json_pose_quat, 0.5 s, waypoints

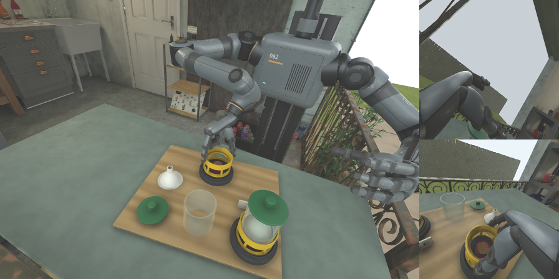R 533 -40 886, 24 30 -93, 76 -65 -2, 59, tips 16 -4 124, 28 99 126, 6 45 63, -14 42 56. L 574 252 1072, 29 -96 -1, -88 -26 -39, 96, tips 17 13 122, 29 -106 124, 6 -107 125, -18 -107 121. Camera 947 170 1286, -69 -41 -60, -57 82 9
{"right": {"position": [0.533, -0.040, 0.886], "rotation": [0.088, -0.893, -0.406, -0.172], "gripper": 0.059, "thumb": [0.016, -0.004, 0.124], "index": [0.028, 0.099, 0.126], "middle": [0.006, 0.045, 0.063], "ring": [-0.014, 0.042, 0.056]}, "left": {"position": [0.574, 0.252, 1.072], "rotation": [0.298, 0.476, -0.529, 0.635], "gripper": 0.096, "thumb": [0.017, 0.013, 0.122], "index": [0.029, -0.106, 0.124], "middle": [0.006, -0.107, 0.125], "ring": [-0.018, -0.107, 0.121]}}

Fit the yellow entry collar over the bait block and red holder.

{"right": {"position": [0.532, -0.040, 0.876], "gripper": 0.044, "thumb": [0.017, 0.007, 0.126], "index": [0.027, 0.088, 0.127], "middle": [0.006, 0.044, 0.064], "ring": [-0.013, 0.043, 0.056]}, "left": {"position": [0.573, 0.252, 1.072]}}
